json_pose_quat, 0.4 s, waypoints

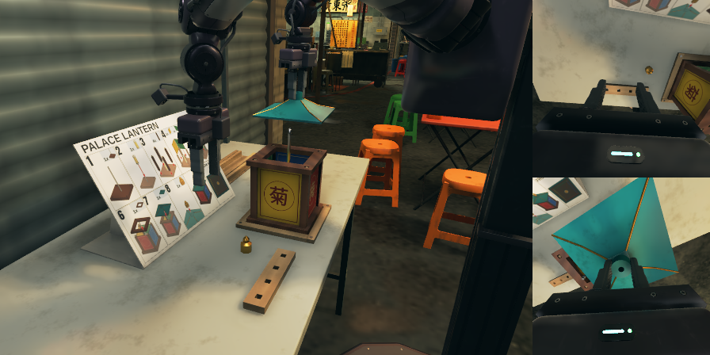R 441 -88 1126, 1 0 -100, -24 -97 0, 29. L 433 341 1032, 0 0 -100, 13 -99 0, 50. Base. Camera 17 875 1295, 44 -82 -37, -88 -48 2
{"right": {"position": [0.441, -0.088, 1.126], "rotation": [0.001, 0.993, -0.120, 0.004], "gripper": 0.029}, "left": {"position": [0.433, 0.341, 1.032], "rotation": [0.000, -0.998, -0.065, 0.001], "gripper": 0.050}, "base": [0.000, 0.000, 0.000]}

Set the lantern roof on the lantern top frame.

{"right": {"position": [0.412, 0.004, 1.170], "rotation": [0.000, 0.992, -0.129, 0.002], "gripper": 0.000}, "left": {"position": [0.433, 0.341, 1.031]}}
